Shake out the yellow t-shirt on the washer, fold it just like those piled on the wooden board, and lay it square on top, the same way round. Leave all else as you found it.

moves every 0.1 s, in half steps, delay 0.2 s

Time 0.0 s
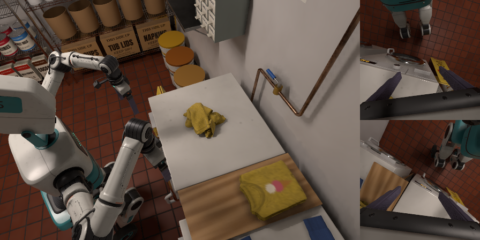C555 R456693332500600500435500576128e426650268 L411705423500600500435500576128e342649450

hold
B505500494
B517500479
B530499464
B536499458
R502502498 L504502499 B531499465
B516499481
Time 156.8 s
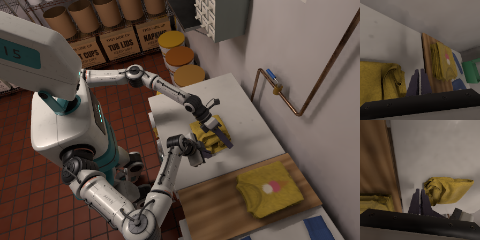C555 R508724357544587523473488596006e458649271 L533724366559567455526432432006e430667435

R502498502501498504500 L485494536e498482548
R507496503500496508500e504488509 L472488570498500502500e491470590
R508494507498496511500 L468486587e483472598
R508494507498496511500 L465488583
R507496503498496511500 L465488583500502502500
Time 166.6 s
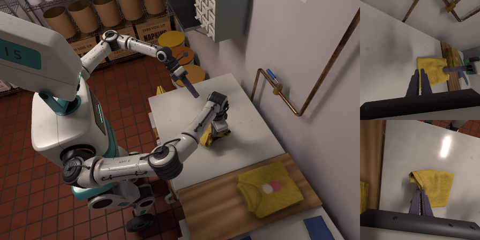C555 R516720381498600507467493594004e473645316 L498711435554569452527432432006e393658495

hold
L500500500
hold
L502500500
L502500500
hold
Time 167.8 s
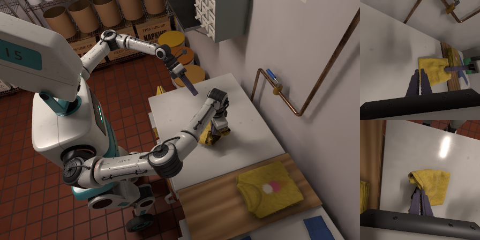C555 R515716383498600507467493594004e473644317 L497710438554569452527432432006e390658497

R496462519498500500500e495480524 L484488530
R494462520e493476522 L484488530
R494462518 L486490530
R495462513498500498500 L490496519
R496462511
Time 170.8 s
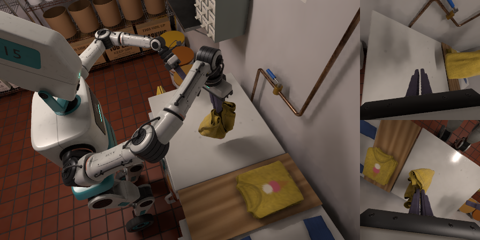C555 R518671380513599504437505577004e465624320 L491706448555568452526431432006e382658501

hold
hold
hold
hold
hold
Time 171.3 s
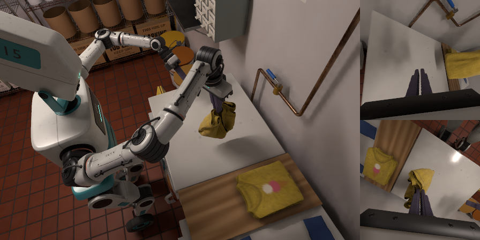C555 R518671380513599504437505577004e465624320 L491706448555568452526431432006e382658501

hold
hold
hold
hold
hold
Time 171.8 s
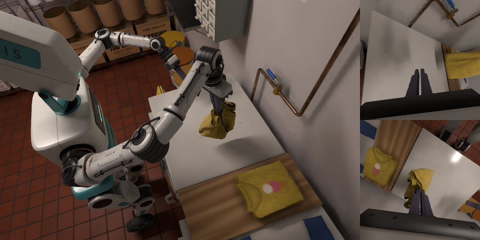C555 R518671380513599504437505577004e465624320 L491706448555568452526431432006e382658501

hold
hold
hold
hold
hold
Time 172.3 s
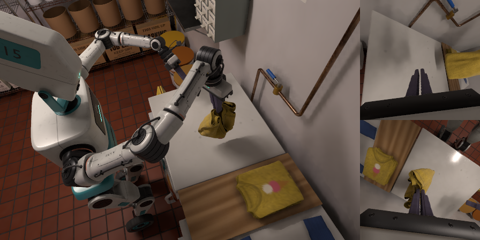C555 R518671380513599504437505577004e465624320 L491706448555568452526431432006e382658501

hold
hold
R517498484497490497500
R532498466494478493500
R538498459492474493500
R538498459492476493500
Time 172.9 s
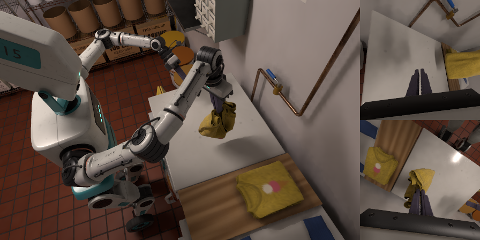C555 R520671379514599503434507575004e465624319 L491706448555568452526431432006e382658501

R537498461492476492500
R538498461492474492500e499498488
R538498461492474492500
R538496461492476492500
R540500458492476490500
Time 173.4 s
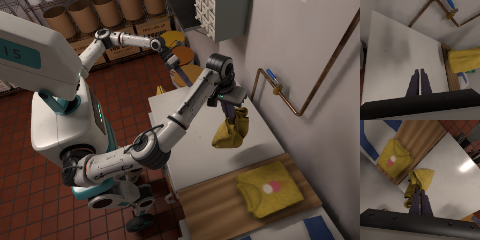C555 R530670368520598501419516557004e466625316 L491706448555568452526431432006e382658501

R542500458493474487500
R542500458493474487500
R542500458495474487500
R542500458495474485500
R542500458495474485500e499504467
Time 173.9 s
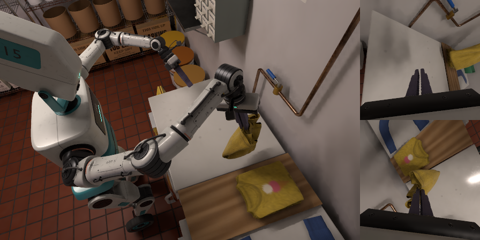C555 R541670356529596500410527535004e467627310 L491706448555568452526431432006e382658501

R542500458493474487500e496504472
R542500458493474487500e498508472
R542500458493472485500e499512469
R542500460495472485500e497514470
R543500462497476484500
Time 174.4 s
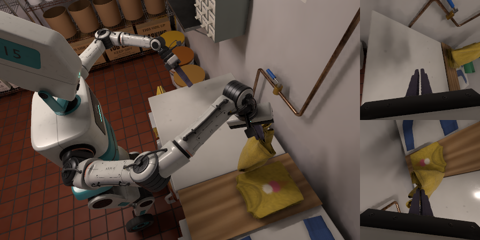C555 R553670345540592504409539511004e466629302 L491706448555568452526431432006e382658501

R542502466499476484500
R542502468500476484500
R542504466500476484500
R542504466500478484500
R541504471500476484500
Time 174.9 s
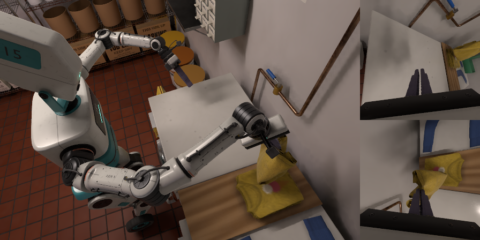C555 R565671335551585512415552488004e466634294 L491706448555568452526431432006e382658501

R541502471500476484500
R540502469499478484500
R532502477501482487500
R522504487502488489500
R519504492502492491500
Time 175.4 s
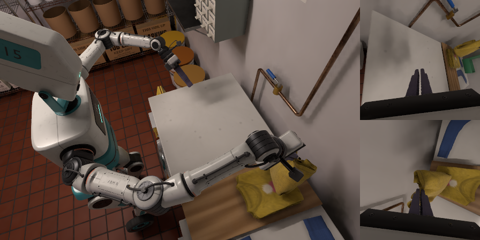C555 R576672326558577525428563471004e467640290 L491706448555568452526431432006e382658501

R517504494504490491500
R517506494504490491500
R518504490505492493500
R518504490503492493500
R515504495502492491500
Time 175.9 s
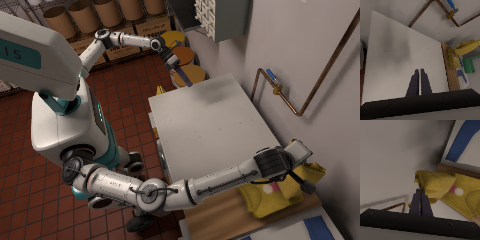C555 R581673324562571533437570466004e468644290 L491706448555568452526431432006e382658501

R509502496
R503500495502498498500
hold
R500500500
hold
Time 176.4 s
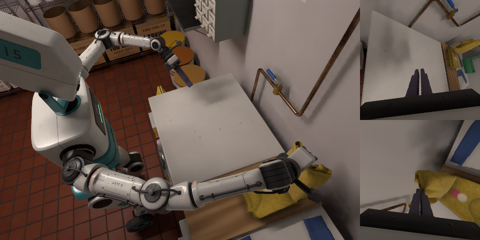C555 R584674322563568538442574465004e469646292 L491706448555568452526431432006e382658501

hold
hold
hold
hold
hold
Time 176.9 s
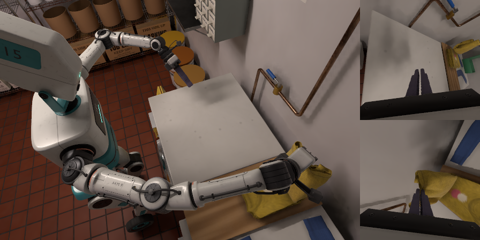C555 R584674322563568538442574465004e469646292 L491706448555568452526431432006e382658501

hold
hold
hold
hold
hold
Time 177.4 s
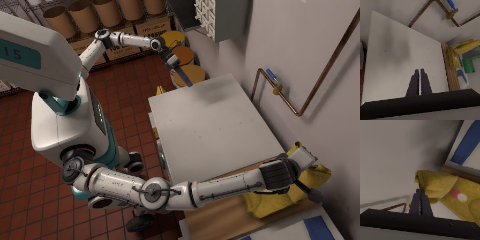C555 R584674322563568538442574465004e469646292 L491706448555568452526431432006e382658501

hold
hold
hold
hold
hold
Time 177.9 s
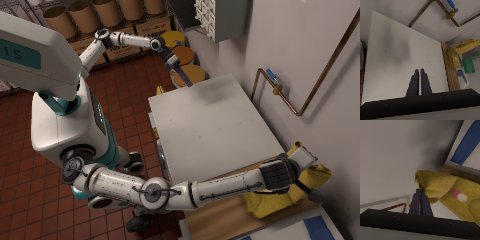C555 R584674322563568538442574465004e469646292 L491706448555568452526431432006e382658501

hold
R509504502502500498500
R517508504503502495500
R520510506503502493500
R520508506503504493500
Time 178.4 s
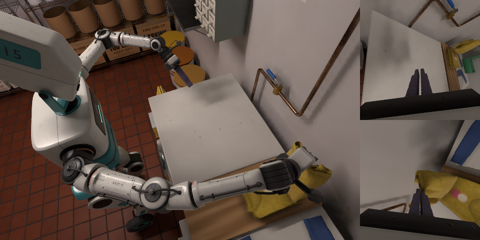C555 R585675322563567538442574465004e469647292 L491706448555568452526431432006e382658501

R519508504503504493500
R519510504503502493500
R513510503503502493500
R505512503
R500514500502502498500
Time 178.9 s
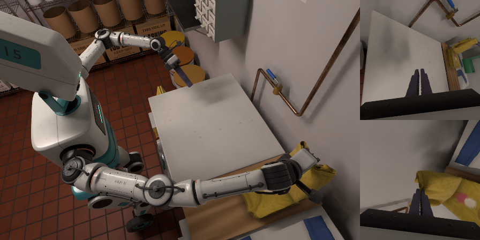C555 R590677324568563538445578469004e471650295 L491706448555568452526431432006e382658501

R498516500e494504481
R498516500e495502485
R498512498502500498500
R487510497500502500500
R476508493
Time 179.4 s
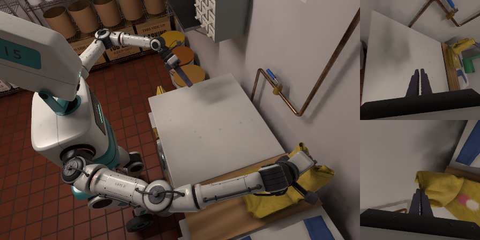C555 R591681324569561538447579471004e470651291 L491706448555568452526431432006e382658501

R470504492500502500500
R470506492500502500500
R470508492500502502500
R470506492500504502500
R468508493
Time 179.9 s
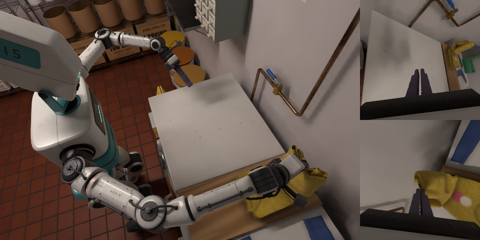C555 R585684322570561536446579472004e465652280 L491706448555568452526431432006e382658501

R468510493500504500500
R467514491500504500500e474494467
R467514491500504500500e475496469
R467512491500504500500
R467514491500504500500
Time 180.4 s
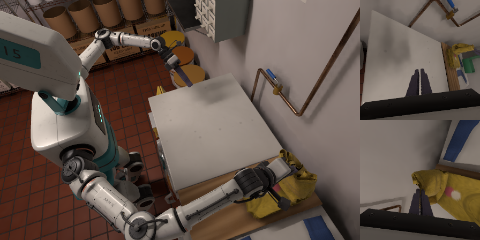C555 R576686320571561533444579474004e458652270 L491706448555568452526431432006e382658501

R470518492500504500500
R472522494502504498500
R474524493502504498500
R472526492502504498500
R472524492502504498500
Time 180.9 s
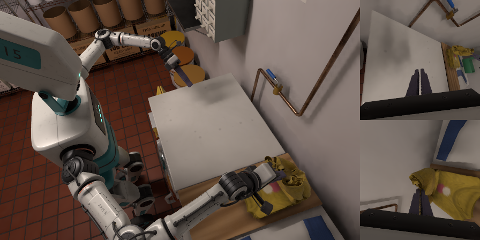C555 R568691318573561530444579477004e452654262 L491706448555568452526431432006e382658501

R474524493502504498500
R476526493502504498500
R480528494501502496500
R483528496501502496500
R483530496501504496500
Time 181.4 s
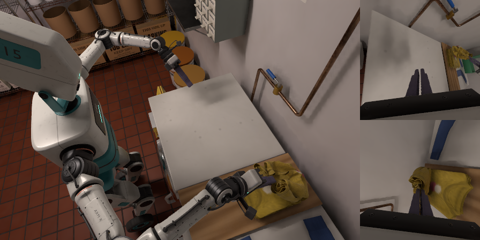C555 R560698316576559528445581480004e446657256 L491706448555568452526431432006e382658501

R480530494501504496500
R482530494503502495500
R487526495503502495500
R489524496501502496500
R491524498501502496500
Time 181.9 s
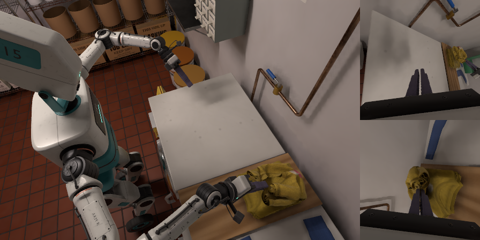C555 R555706314579555527448584482004e441660253 L491706448555568452526431432006e382658501

R491524498501502496500
R491522498501502496500
R491522498501502496500
R496514499502500498500
hold
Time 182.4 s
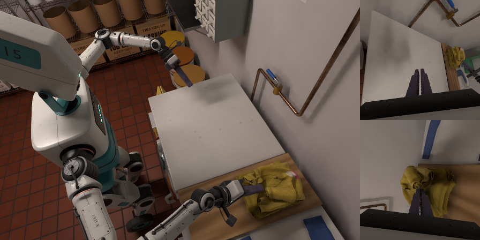C555 R553712313582552526451586484004e439662252 L491706448555568452526431432006e382658501

hold
hold
hold
R498506498
R494512499
R493514497500500498500
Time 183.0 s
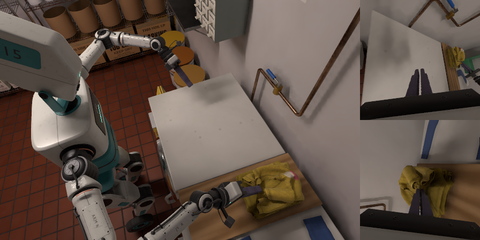C555 R552714313582551526452586485004e439662251 L491706448555568452526431432006e382658501

R493514497
R493514497
R493514497502500500500
R498510498
hold
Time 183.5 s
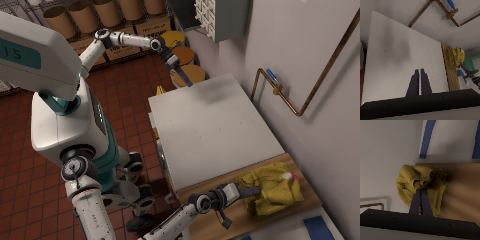C555 R551718313583550526452587485004e438663251 L491706448555568452526431432006e382658501

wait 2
R500500500
R500500500500500500510
R500498500500502500504
R502496500500502500507
R502496502
R502496500500500500509
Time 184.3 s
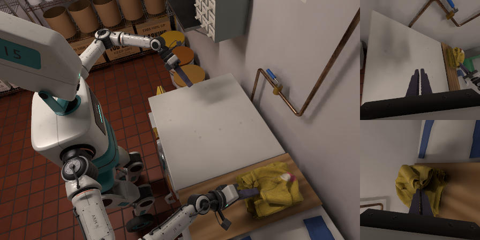C555 R550719312583550526452587485004e438663251 L491706448555568452526431432006e382658501

R500496500
R502494500500500500517
R500498500
hold
R500500500
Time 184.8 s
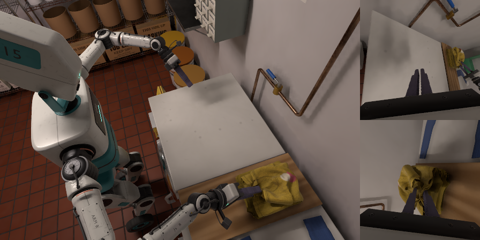C555 R551717313583550526452587485022e438663251 L491706448555568452526431432006e382658501

R496498499
R489496496
R485494495500500500503
R483492496
R485494495
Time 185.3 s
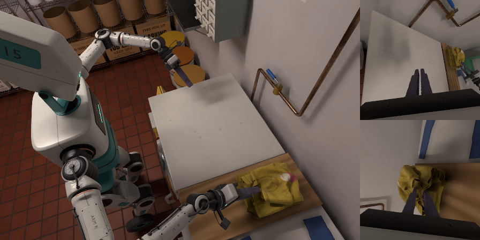C555 R549717312583550526452587485023e437663250 L491706448555568452526431432006e382658501

R485494495
R483494496
R482494494
R480494494498500500503
R478490495498500502500
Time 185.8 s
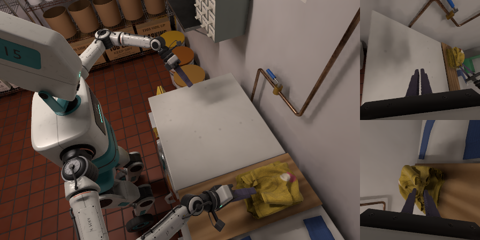C555 R544715311583550526452587485025e432663248 L491706448555568452526431432006e382658501

R478486495500500502503
R478486493498500502500
R476488493499500504503
R476488493
R483480498497500507506
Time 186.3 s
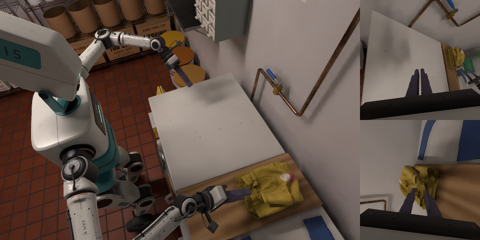C555 R538712309582552525451585484034e427663245 L491706448555568452526431432006e382658501

R495472503495500513500
R502466510496500517507
R505466511494500520500
R505464511494500520506
R504464509494500520500
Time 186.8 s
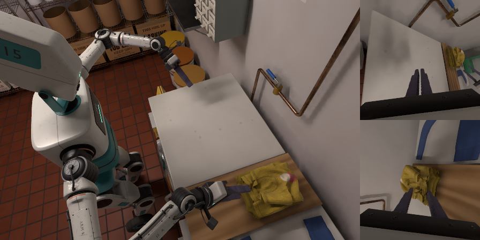C555 R536705309576561523442579482047e426662245 L491706448555568452526431432006e382658501

R502464510494500520507
R502464510494500520500
R502472508495500515500e534480523
R501486504
L500500500
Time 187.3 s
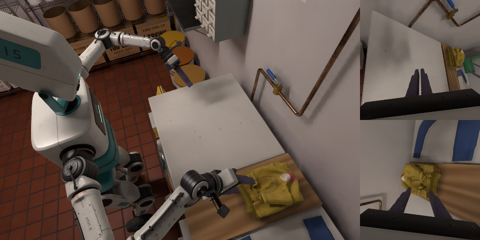C555 R536695312563575520428566477060e437659250 L491706448555568452526431432006e382658501

hold
R502500500500500500500
hold
hold
R507502503508514507500
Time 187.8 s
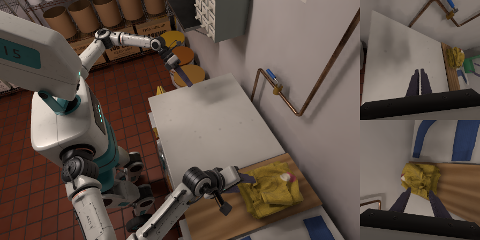C555 R537694312561577519427564477060e439658252 L491706448555568452526431432006e382658501

R515502503513526512497
R519502504515532513500
R517502504516532515500
R515502505516532515500
R515502503515530513500
